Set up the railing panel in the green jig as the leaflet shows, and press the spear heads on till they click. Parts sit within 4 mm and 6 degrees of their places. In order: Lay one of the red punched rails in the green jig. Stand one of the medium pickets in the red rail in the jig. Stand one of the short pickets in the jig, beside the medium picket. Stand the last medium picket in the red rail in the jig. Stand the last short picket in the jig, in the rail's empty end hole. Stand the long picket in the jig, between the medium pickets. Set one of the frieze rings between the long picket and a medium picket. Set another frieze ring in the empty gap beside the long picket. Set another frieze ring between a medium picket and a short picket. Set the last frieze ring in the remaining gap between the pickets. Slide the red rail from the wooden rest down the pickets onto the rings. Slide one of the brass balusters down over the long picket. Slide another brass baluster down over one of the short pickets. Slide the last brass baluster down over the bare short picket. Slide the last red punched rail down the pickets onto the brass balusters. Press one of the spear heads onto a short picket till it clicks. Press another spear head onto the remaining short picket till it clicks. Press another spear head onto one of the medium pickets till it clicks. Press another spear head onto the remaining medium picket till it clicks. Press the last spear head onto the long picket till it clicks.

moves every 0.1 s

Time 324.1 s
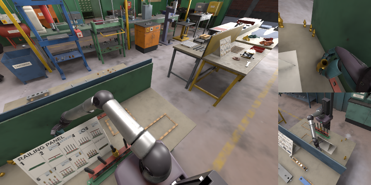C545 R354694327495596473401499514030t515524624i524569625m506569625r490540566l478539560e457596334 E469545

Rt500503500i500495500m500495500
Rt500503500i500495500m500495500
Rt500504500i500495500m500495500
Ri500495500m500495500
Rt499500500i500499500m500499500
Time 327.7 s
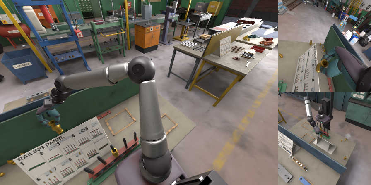C545 R393618313500595469402494483016t515530624i524561625m506561625r490543555l478542551e505549327 E469545

R553482455500482498500
R552488453501482498500
R552493451501483499500
R551500450501483499500
R550505449501484499500
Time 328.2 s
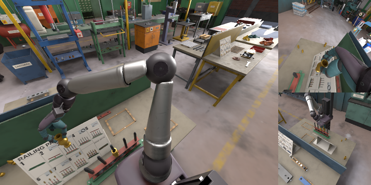C545 R415614293509596472409497459016t515530624i524561625m506561625r490543555l478542551e519543321 E469545

R548511452501485499500
R544517456501486499500
R537522464501488499500
R528525473501491499500
R519525482501495500500
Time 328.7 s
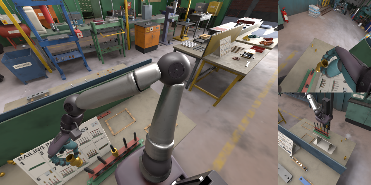C545 R432622276516596477418499442016t515530624i524561625m506561625r490543555l478542551e526542318 E469545

R511522490501497500500
R505517495
R502511499
R501506500
hold
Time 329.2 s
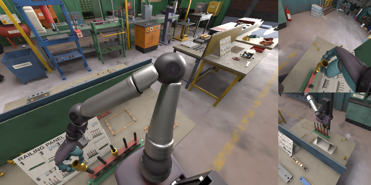C545 R435629273517596478420500440016t515530624i524561625m506561625r490543555l478542551e524543320 E469545

hold
hold
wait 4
R502500499500500501500
R502501499500500502500
R501503498501500503500
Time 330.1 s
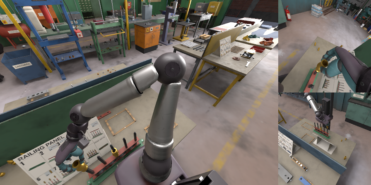C545 R435630273516596478420499440016t515530624i524561625m506561625r490543555l478542551e525543320 E469545

R501504499502500503500
R501505498502500503500
R502506498501500503500
R501506499
R501506500
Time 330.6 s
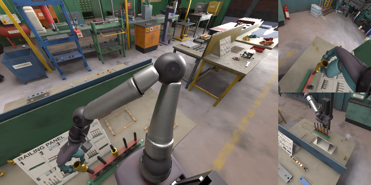C545 R434632273512597480420497440016t515530624i524561625m506561625r490543555l478542551e525544321 E469545

R501506500
R502505499
R501505499
R501505499
R501506500
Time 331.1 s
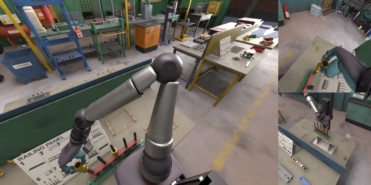C545 R434635273512597480420497440016t515530624i524561625m506561625r490543555l478542551e523544323 E469545

R501505500
R501503500
R501501500
hold
Rt504518494m500490495
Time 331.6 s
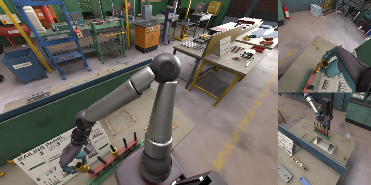C545 R434637273512597480420497440016t515530624i524561625m506561625r490543555l478542551e522545323 E469545

hold
hold
R502501499
R501504499
R501511499
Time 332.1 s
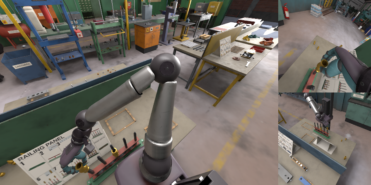C545 R434638273512597480420497440016t516530624i524561625m506561625r490543555l478542551e522545324 E469545

R501519500
R501527500t501519494m500491496
R502533500
R501537500
R501538499
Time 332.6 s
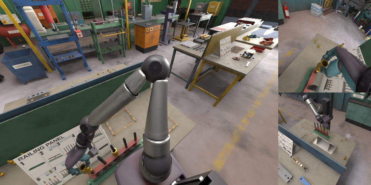C545 R434650273512597479420497440016t515530624i524561625m507561625r490543555l478542551e514549330 E469545

R501537499
R502534500
R502527500
R502519500
R501511499
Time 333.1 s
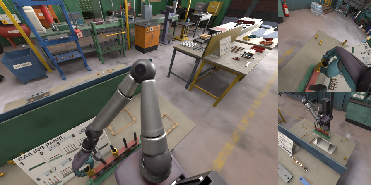C545 R434664273512597479420497440016t515530624i524561625m507561625r490543555l478542551e505556336 E469545

R501506500
R501503500
hold
hold
R501499500
hold
hold
hold
R501499500
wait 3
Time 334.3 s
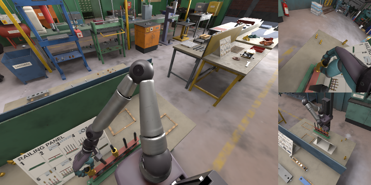C545 R434665273512597480420497440016t515530624i524561625m507561625r490543555l478542551e503557337 E469545

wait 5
Rt501510497i499494498m499495498
Rt500501500i500499500m500499500
Rt500498500i500502500m500502500
Rt500497500i500504500m501504500
Rt500492500i500510500m500511500r500499502l500499501
Rt500490500i500512500m500512500r500498504l500498504
Rt500494500i500508500m500508500r500496505l501497504
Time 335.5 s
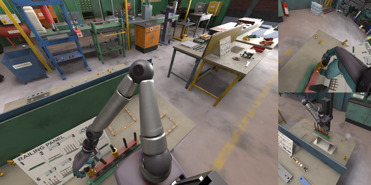C545 R434665273512597480420497440031t515523624i524568625m507569625r490543557l478541551e503557337 E469545

Rm500503500r500498506l501499505
Rr500500503
Rr500500502l500500503
Rr500500502
Rl500500502
Rr500500502
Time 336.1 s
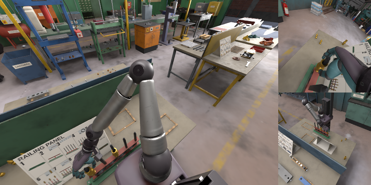C545 R434665273512597480420497440040t515519624i524574625m507574625r490540564l478539558e503557337 E469545

Rr500500502
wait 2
R502498499t500494500i500506500m500506500
R502496499
R502490499i500505500
R502482499
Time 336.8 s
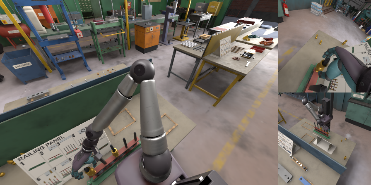C545 R434664273512597480420497440051t515514624i524580625m507580625r490540566l478540559e504556336 E469545

R501473500l501499501
R500466500500501500500
R495462501499504500500
R488463502498507500500
R478470502496511500500
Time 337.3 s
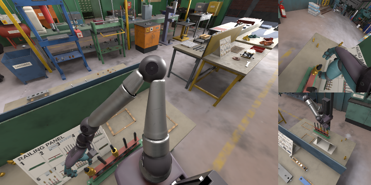C545 R431649273510597478417496444052t515513624i524580625m507580625r490540566l479539560e513549330 E469545

R469480502495515501500
R460495502494518501500
R454508502494520501500
R453519501494520501500
R456526501495518501500
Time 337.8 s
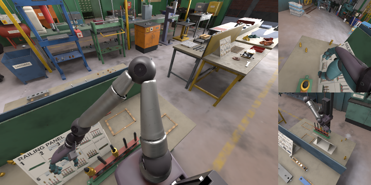C545 R413650274503595468405492469052t515513624i524580625m507580625r490540566l479539560e504550328 E469545

R463527501497515501500
R471525501498512500500
R481519500499508500500
R489513500500505500500
hold
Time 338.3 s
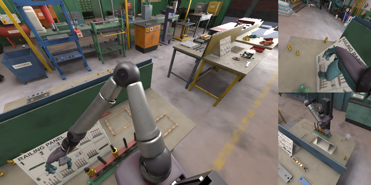C545 R402659274498594465402492483052t515513624i524580625m507580625r490540566l479539560e490555329 E469545

hold
hold
hold
B498504500
B492514500
B485528500
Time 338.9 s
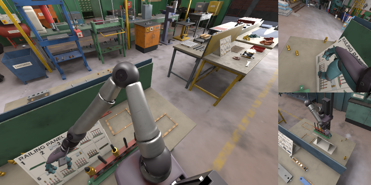C545 R402659274498594465402491483052t515513624i524580625m507580625r490540566l479539560e488555328 E469545

B478540500
B475547500
B474547500
B478541500
B484530499
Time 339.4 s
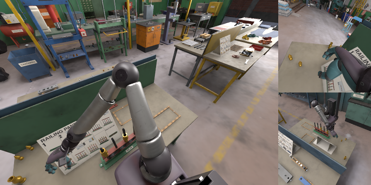C544 R402659274498594466402492483052t515513624i524580625m507580625r490540566l479539560e489555330 E469545

B492515499
hold
R502499502
hold
hold
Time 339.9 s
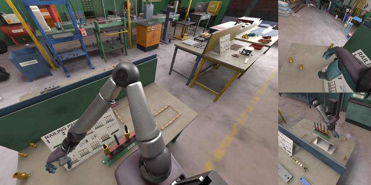C545 R402659274498594465402492483052t515513624i524580625m507580625r490540566l479539560e489555329 E469545

hold
hold
hold
hold
E511504
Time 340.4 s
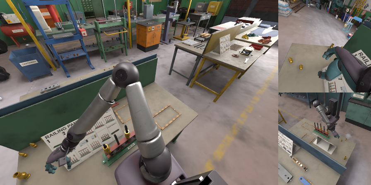C545 R402659274498594466402492483052t515513624i524580625m507580625r490540566l479539560e489555329 E469545

E535511
E569521
E602531
E627539
E639542
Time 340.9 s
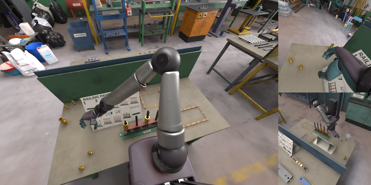C552 R430657314484594470404492526052t515513624i524580625m507580625r490540566l479539560e532553326 E494553

E636541
E618536
E588527
hold
hold
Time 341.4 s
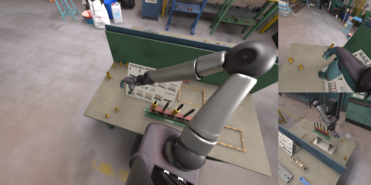C561 R479654340471594482429492570052t515513624i524580625m507580625r490540566l479539560e574550301 E524562

hold
hold
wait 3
R498499502500501501500
R494499505500503502500
R488498513500506504500
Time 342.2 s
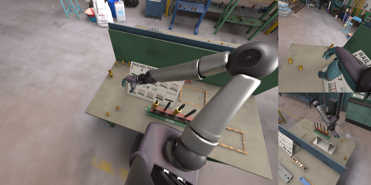C562 R480654342469594482431491572052t515513624i524580625m507580625r490540566l479539560e575551301 E525562

R482498520500509505500
R474499530500513508500
R468501538500517510500
R463504545500522512500
R461507548500525512500
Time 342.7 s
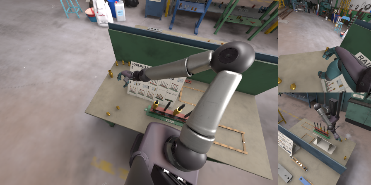C562 R468654355456589489449485584052t515513624i524580625m507580625r490540566l479539560e568557309 E525562

R461513550499527512500
R462518550499529511500
R464524550497530509500e450535528
R466529549496530507500e443535523
R469534549494530505500e439535518
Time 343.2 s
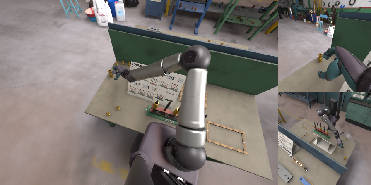C562 R452662378442581508490484598052t515513624i524580625m507580625r490540566l479539560e550570322 E525562

R473537548493528503500e438536513
R477539546493525502500
R481538543492522501500
R486534536493517501500
R490527529494513500500
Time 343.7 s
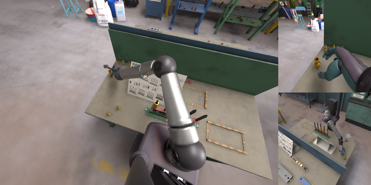C562 R442679398444581518525495597052t515513624i524580625m507580625r490540566l479539560e527586326 E525562

R495520520495508500500
R498512513497505500500
R500506507
hold
hold
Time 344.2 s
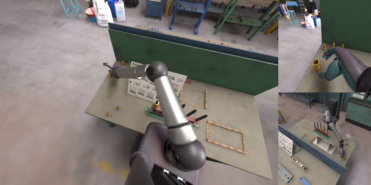C562 R441685404446582519532500595052t515513624i524580625m507580625r490540566l479539560e522593326 E525562

hold
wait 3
R497504499
R494509500
R488518502
R485523504
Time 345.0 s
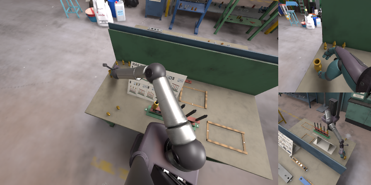C562 R439687405446582519532500595052t515513624i524580625m507580625r490540566l479539560e520597327 E525562

R484525504
R486522503
R490516502
R493510501
R496505500
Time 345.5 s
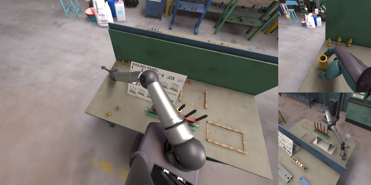C562 R433697407446582519532500595052t515513624i524580625m507580625r490540566l479539560e514608326 E525562

hold
hold
hold
Rt500505500i500495500m500495500
hold
Rt500505500i500495500m500495500
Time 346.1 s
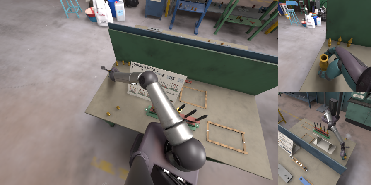C562 R432697407446582519532500595045t515517624i524577625m507576625r490540566l479539560e513609325 E525562

Rt500504500i500495500m500495500
Ri500495500m500495500
Rt500503500i500495500m500495500
Rt500503500i500495500m500495500
Rt500503500i500495500m500501500
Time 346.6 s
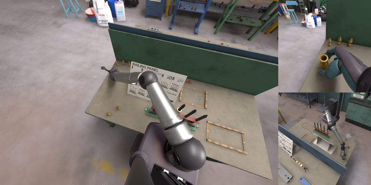C562 R432697407446582519532500595034t515521624i524569625m507570625r490540566l479539560e513609325 E525562

Rt500503500i500495500
Rt500504499i499498499m500497499l500500499
Rt501510498i499495498m499492498r500500497l500500498
Rt501508499i499496499m499494499l501500497
Rt501510498i499495499m500495499r500500497
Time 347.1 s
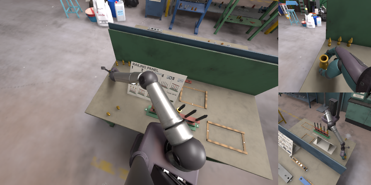C562 R432697407446582519532500595031t515523624i524568625m506569625r490540564l479539558e513609325 E525562

Rt501512498i499494499m500494499r500500497l501500497
Rt501513497i499493498m500494498r500500497
Rt501514497i499491498m500492498r500500497l500500498
Rr500500497l500500498
Rl500500498
R501498499
